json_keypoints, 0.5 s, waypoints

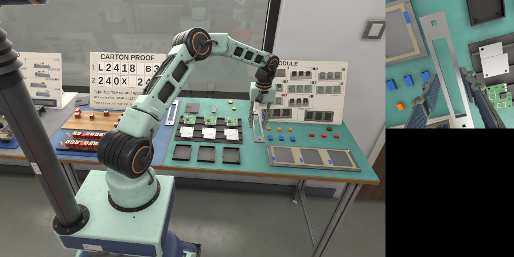R 514 -400 86, 0 -1 -100, -1 100 -1, 41. Base. Camera -451 -235 746, 80 10 -59, 11 -99 -2
{"arm": {"points": [513.5, -399.0, 206.1, 514.4, -430.3, 86.3, 513.8, -369.2, 85.9]}, "base": [0.0, 0.0, 0.000]}

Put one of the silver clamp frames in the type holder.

{"arm": {"points": [503.4, -311.2, 260.8, 509.5, -336.7, 140.9, 499.0, -286.5, 140.7]}, "base": [0.0, 0.2, 0.000]}
